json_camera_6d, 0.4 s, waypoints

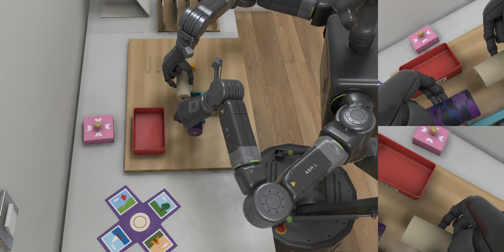R -22 -138 1389, 32 66 67, -94 17 28, 23, tips 15 20 124, 15 72 125, 7 44 63, -10 41 57, -22 41 52. L 16 -27 1313, 12 34 93, 99 -8 -10, 37, tips 15 -21 124, 24 -73 125, 7 -74 125, -10 -42 56, -22 -41 52. Camera 1160, 4 -57 -82
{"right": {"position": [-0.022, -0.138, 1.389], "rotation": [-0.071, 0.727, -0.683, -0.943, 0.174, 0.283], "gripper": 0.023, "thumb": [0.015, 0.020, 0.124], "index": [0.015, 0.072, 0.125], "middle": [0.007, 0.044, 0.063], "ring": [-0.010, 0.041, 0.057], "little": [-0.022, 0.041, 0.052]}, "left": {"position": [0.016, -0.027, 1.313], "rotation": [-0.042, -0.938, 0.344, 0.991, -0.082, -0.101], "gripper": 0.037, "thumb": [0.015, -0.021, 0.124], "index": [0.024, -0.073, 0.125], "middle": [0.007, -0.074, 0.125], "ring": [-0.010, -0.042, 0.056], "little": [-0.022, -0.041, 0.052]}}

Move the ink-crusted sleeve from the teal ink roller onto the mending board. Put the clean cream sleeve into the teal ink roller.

{"right": {"position": [0.008, -0.095, 1.367], "rotation": [-0.108, 0.753, -0.649, -0.888, 0.221, 0.404], "gripper": 0.008, "thumb": [0.017, 0.045, 0.117], "index": [0.019, 0.045, 0.117], "middle": [0.007, 0.044, 0.063], "ring": [-0.010, 0.043, 0.056], "little": [-0.021, 0.041, 0.052]}, "left": {"position": [0.017, 0.016, 1.294], "rotation": [-0.021, -0.939, 0.344, 0.999, -0.035, -0.034], "gripper": 0.023, "thumb": [0.017, -0.046, 0.117], "index": [0.023, -0.060, 0.122], "middle": [0.006, -0.061, 0.121], "ring": [-0.011, -0.043, 0.056], "little": [-0.022, -0.042, 0.051]}}
